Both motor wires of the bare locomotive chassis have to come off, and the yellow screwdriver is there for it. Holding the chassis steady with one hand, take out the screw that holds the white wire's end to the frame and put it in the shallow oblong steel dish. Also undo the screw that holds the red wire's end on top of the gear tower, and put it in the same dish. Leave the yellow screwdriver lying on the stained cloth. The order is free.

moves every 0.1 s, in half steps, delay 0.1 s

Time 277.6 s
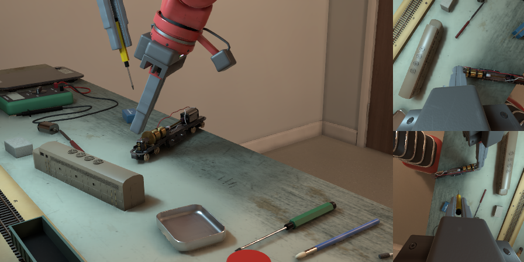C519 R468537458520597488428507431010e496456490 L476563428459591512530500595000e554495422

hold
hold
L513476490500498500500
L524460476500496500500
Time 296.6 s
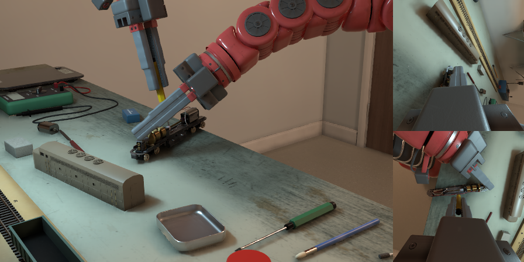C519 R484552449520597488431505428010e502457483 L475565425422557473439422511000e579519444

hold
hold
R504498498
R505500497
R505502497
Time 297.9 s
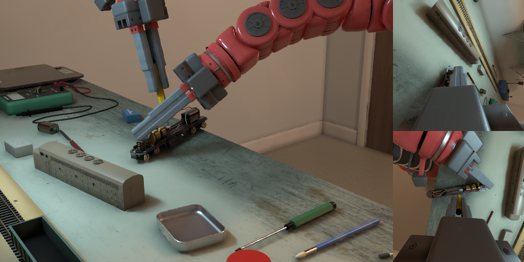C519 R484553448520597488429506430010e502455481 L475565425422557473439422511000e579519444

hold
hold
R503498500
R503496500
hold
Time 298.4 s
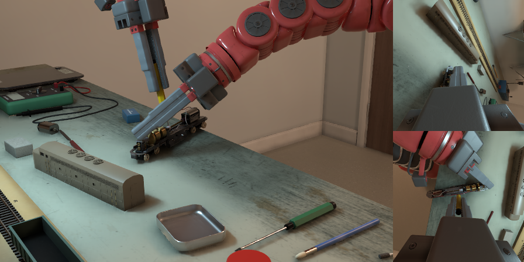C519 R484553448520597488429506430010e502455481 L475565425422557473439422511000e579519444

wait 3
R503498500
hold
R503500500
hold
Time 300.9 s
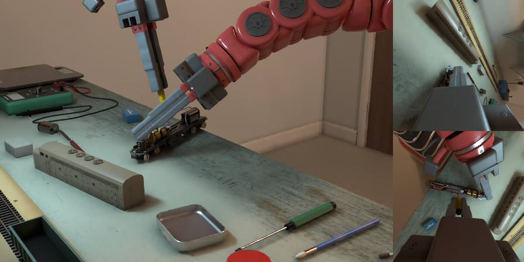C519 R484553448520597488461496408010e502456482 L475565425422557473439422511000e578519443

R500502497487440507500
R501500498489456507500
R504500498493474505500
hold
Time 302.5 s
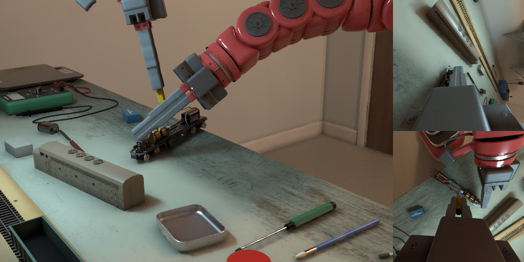C519 R483552448520597487495488401010e503459484 L475565425422557473439422511000e579519444

hold
R500498500501506498500
R501496498509538495500
R500498500516576490500
R503496500523604487500e490470477
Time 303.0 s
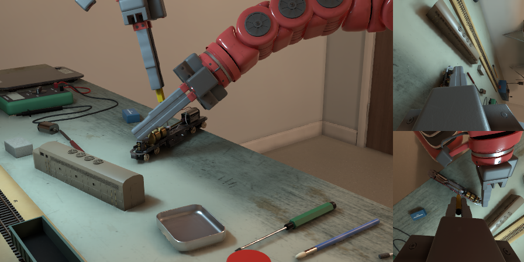C519 R483552448520597488485491402010e502459484 L475565425422557473439422511000e579519444

R504498501524616486500
R504496501525620487500
R500496500525622484500
R502496501525622484500e488476473
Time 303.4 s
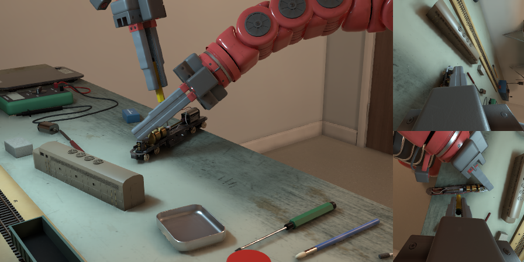C519 R484552448520597488429506430010e501454480 L475565425422557473439422511000e579519444

R500496500525624484500e491486483
R507496498527622485500e500496490
R504496498527622485500e499498492
R503496500525622484500e497500498
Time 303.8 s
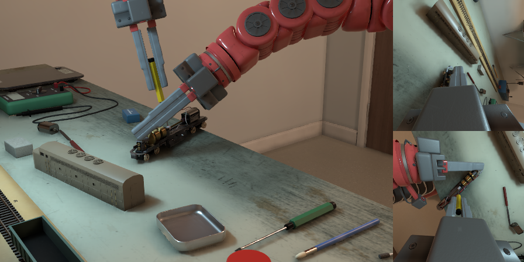C519 R483552448520597488402519493010e500450477 L475565425422557473439422511000e579519444

R503498500525622484500e497500498
R503496500525622484500e497502500
R503496500525622484500e497502500
R503496500525624484500e496502499
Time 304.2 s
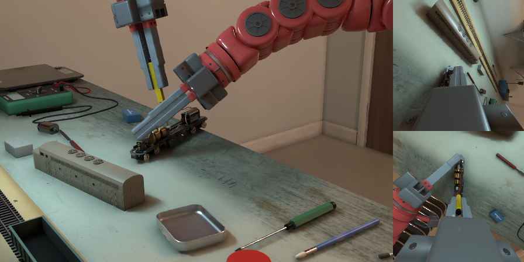C519 R483552448520597488423523559010e500450476 L475565425422557473439422511000e579519444

R503498500525624484500e497502500
R503498500525622484500e498500499
R503498500525622484500e499502502
R502496497527622485500e500502497
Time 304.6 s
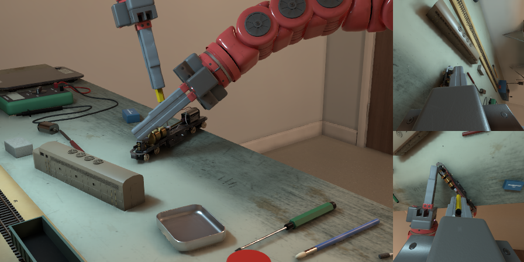C519 R483552448520597487490515598010e500450476 L475565425422557473439422511000e579519444

R502496497527622485500e500502497
R501498498525622484500e497502500
R503498500524618486500e499504502
R503498500516586490500
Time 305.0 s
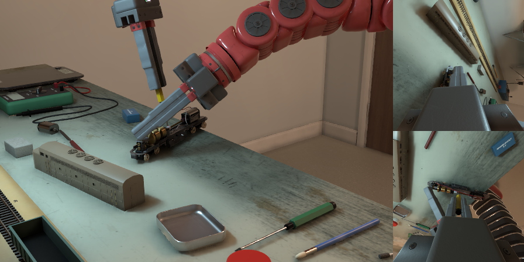C519 R483552448520597488548501588010e500450476 L475565425422557473439422511000e579519444

R503496500509548495500
hold
hold
hold
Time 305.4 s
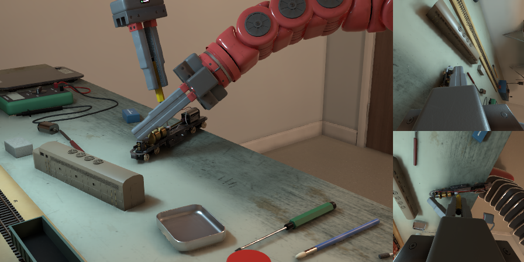C519 R483552448520597487571494570010e500450476 L475565425422557473439422511000e579519444

hold
R506498499
hold
R506500499
R506500499
R506500499
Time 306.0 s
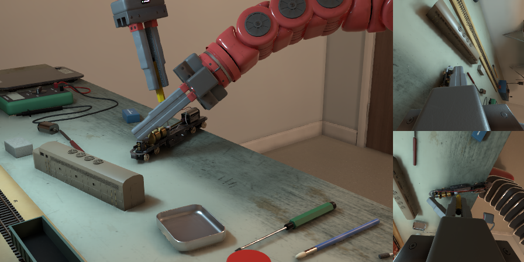C519 R484552448520597487571494570010e500450476 L475565425422557473439422511000e579519444

R506500499
R504500498
hold
R503500500
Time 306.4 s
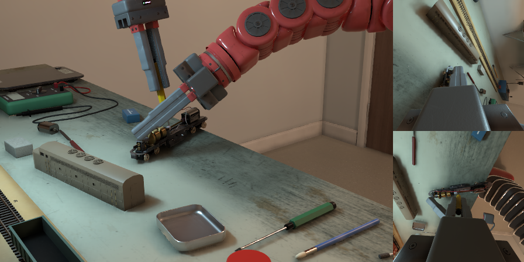C519 R484553448520597487571494570010e500450476 L475565425422557473439422511000e579519444

R503500500
hold
hold
R503502500
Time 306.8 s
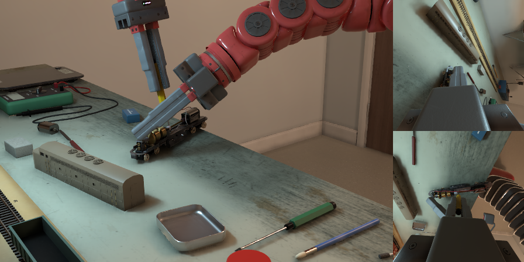C519 R484553448520597487571494570010e500451476 L475565425422557473439422511000e579519444

hold
hold
R503498500
R503496500
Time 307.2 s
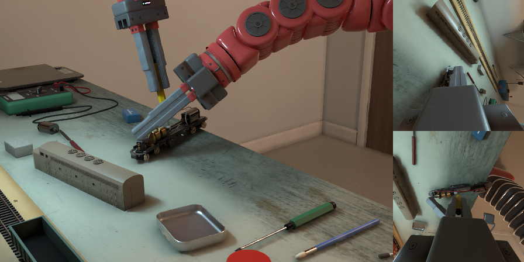C519 R484553448520597487571494570010e500451476 L475565425422557473439422511000e578519444

R502494501
R502492501
hold
hold
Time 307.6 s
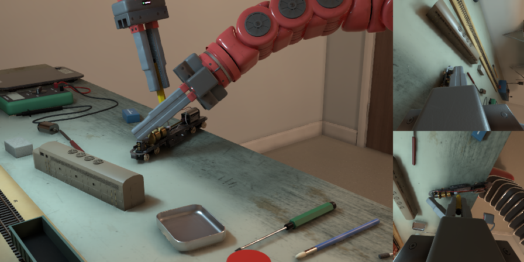C519 R484552448520597487571494570010e500450476 L475565425422557473439422511000e579519444

R503498500
hold
R504500498
R504500498
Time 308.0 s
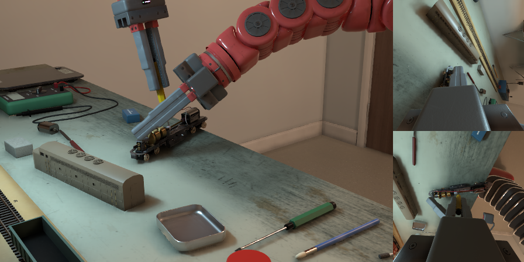C519 R484552448520597487571494570010e500450476 L475565425422557473439422511000e579519444

hold
R503500500
hold
R503500500
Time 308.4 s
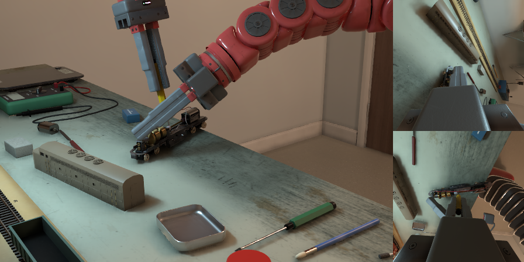C519 R484553448520597487571494570010e500450476 L475565425422557473439422511000e579519444

hold
R503500500
hold
hold
hold
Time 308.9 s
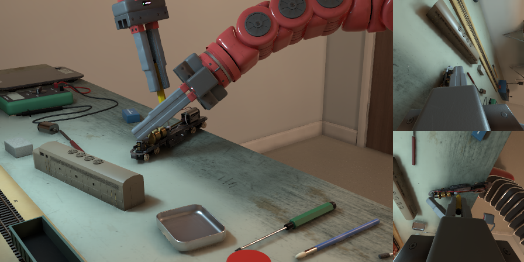C519 R484553448520597487571494570010e500451476 L475565425422557473439422511000e579519444

R504498501
R504496501
R502494501
R502492501
hold
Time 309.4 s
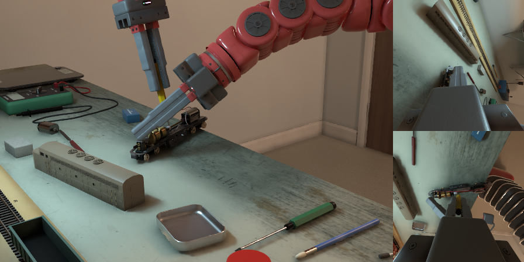C519 R484552448520597487571494570010e500450476 L475565425422557473439422511000e579519444

hold
R503498500
R504500498
hold
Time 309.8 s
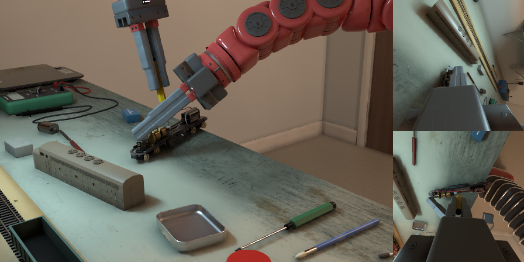C519 R484552448520597487571494570010e500450476 L475565425422557473439422511000e579519444

R504500498
hold
hold
R503500500
hold
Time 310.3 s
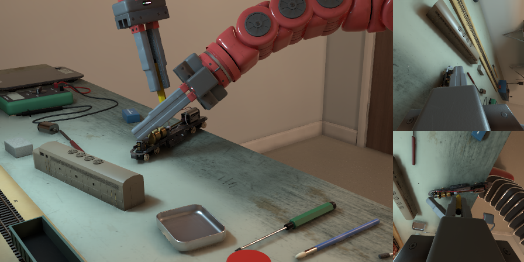C519 R484553448520597487571494570010e500450476 L475565425422557473439422511000e579519444

R503500500
hold
hold
hold
hold
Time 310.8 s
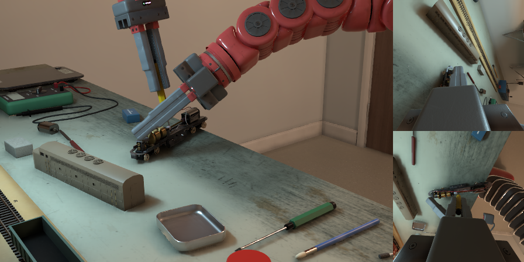C519 R484553448520597487571494570010e500450476 L475565425422557473439422511000e579519444

R503498500
R503496500
R503494500
R502492501
hold
